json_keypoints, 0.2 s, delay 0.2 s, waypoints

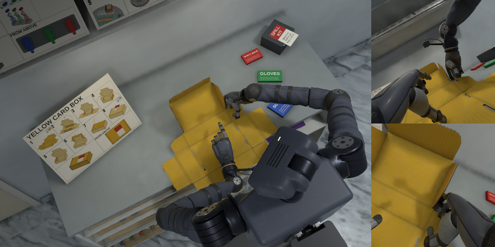R 548 -101 884, -25 28 -93, 97 9 -23, 31, tips 16 15 107, 16 78 108, 6 44 75, -10 40 66, -21 39 60. L 455 -16 909, 78 -23 -58, -58 6 -81, 67, tips 15 7 124, 15 -106 123, 6 -44 75, -10 -40 66, -21 -39 59. Base. Camera -132 300 2530, 40 -11 -91, -45 -89 -9
{"right": {"points": [578.4, -134.6, 994.7, 523.7, -103.0, 889.5, 572.8, -98.5, 877.6], "thumb": [15.7, 15.4, 107.4], "index": [16.0, 78.5, 107.7], "middle": [6.1, 43.8, 74.6], "ring": [-10.1, 40.0, 66.5], "little": [-21.4, 38.8, 59.7]}, "left": {"points": [361.0, 11.8, 978.5, 429.4, -13.3, 873.8, 480.1, -18.5, 943.9], "thumb": [14.7, 6.8, 123.8], "index": [15.2, -106.0, 123.3], "middle": [6.3, -43.6, 74.5], "ring": [-9.6, -40.0, 65.9], "little": [-21.1, -38.8, 59.4]}, "base": [0.0, 0.0, 0.000]}

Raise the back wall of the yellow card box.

{"right": {"points": [578.0, -135.3, 994.3, 524.6, -103.2, 888.8, 572.9, -98.7, 877.5], "thumb": [15.6, 15.2, 107.4], "index": [16.1, 77.9, 107.9], "middle": [6.4, 43.5, 75.5], "ring": [-10.4, 40.8, 66.1], "little": [-20.6, 38.8, 59.9]}, "left": {"points": [361.2, 12.5, 969.5, 422.1, -11.4, 854.4, 487.5, -18.2, 944.6], "thumb": [16.8, 32.3, 112.8], "index": [15.4, -106.1, 122.8], "middle": [6.3, -43.7, 74.6], "ring": [-9.7, -39.9, 65.0], "little": [-20.9, -38.8, 59.5]}}
